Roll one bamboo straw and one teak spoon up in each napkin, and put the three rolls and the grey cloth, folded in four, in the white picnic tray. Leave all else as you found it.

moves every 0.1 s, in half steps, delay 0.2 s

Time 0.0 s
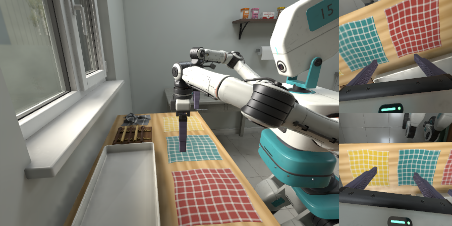C520 R536577489500600500493500400128e597521532 L512588406500600500493500400128e552531343

hold
B500500498
B500500492
B500500483
B500500474
R502500502 L500500502 B500500466
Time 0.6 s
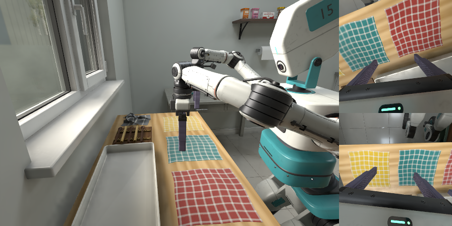C520 R537577491500600500492500400128e598521532 L512588408500600500492500400128e551531344

B500500459
B500500452
B500500446
L500500502 B500500440
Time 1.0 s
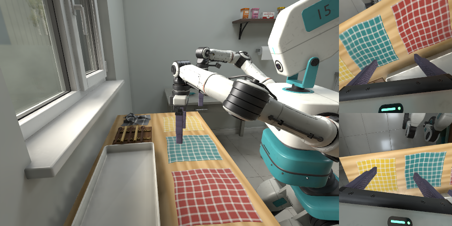C520 R545577500500600500482500402128e610521536 L511588420500600500483500402128e545531353

B500500434
B500500430
R502500502 L502500500 B500500426
B500500423
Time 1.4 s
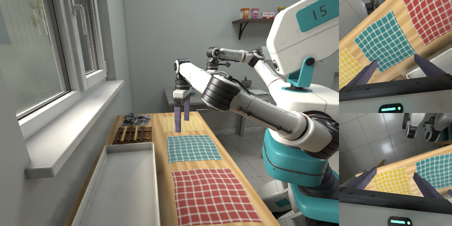C520 R565577518500600500462500407128e633521539 L515588447500600500462500407128e535531372

B500500421
B500500420
B500500419
B500500420
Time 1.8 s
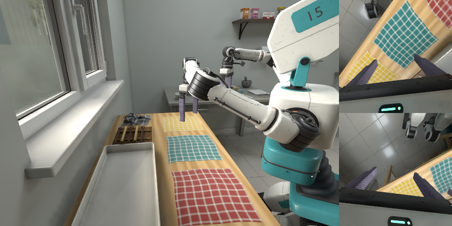C520 R592577533500600500441500419128e663521537 L527588475500600500441500419128e528531398

B500500421
B500500424
B500500427
B500500431
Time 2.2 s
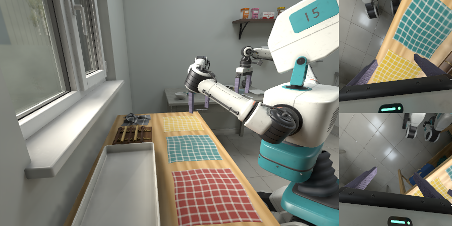C520 R619577540500600500425500434128e692521527 L543588498500600500425500434128e527531425

B500500435
B500500441
R498500500 B500500448
L498500500 B500500454
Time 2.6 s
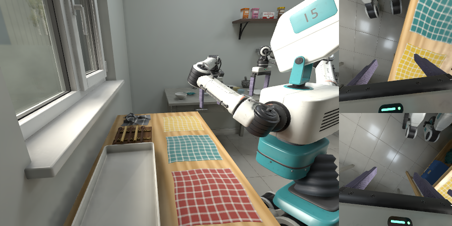C520 R649577541500600500411500454128e715521513 L565588518500600500411500454128e532531449

B500500461
B500500469
R498500500 B500500477
L498500500 B500500485
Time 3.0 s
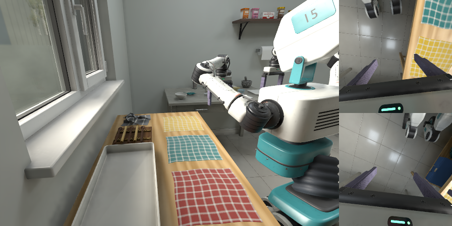C520 R665577539500600500406500465128e728521501 L578588527500600500406500465128e538531464

R498500500 B500500493
L498500498 B506500499
B518500501
B532500500
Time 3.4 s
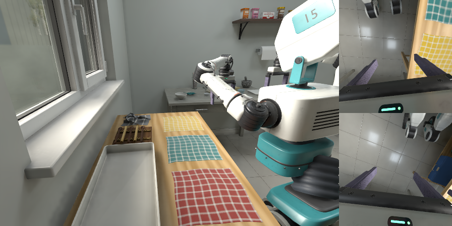C520 R671577538500600500405500470128e732521496 L584588530500600500405500470128e541531469

B545500500
B554500500
B558500501
B558500501
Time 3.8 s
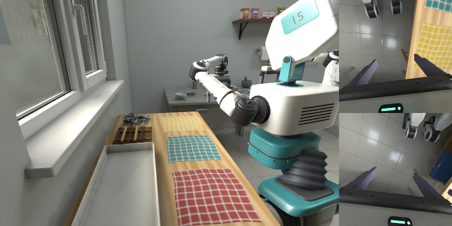C520 R666577553500600500405500470128e728521509 L579588544500600500405500469128e536531481

B554500500
B546500500
B535500500
R500498498 B522500500
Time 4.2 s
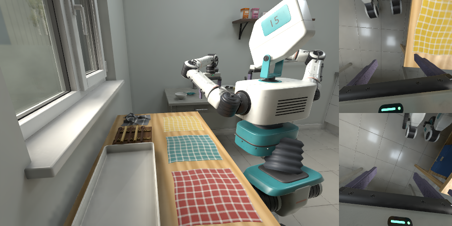C520 R658577574500600500405500469128e720521533 L572588566500600500405500469128e529531505

hold
B500500505
B498500512
B499500519
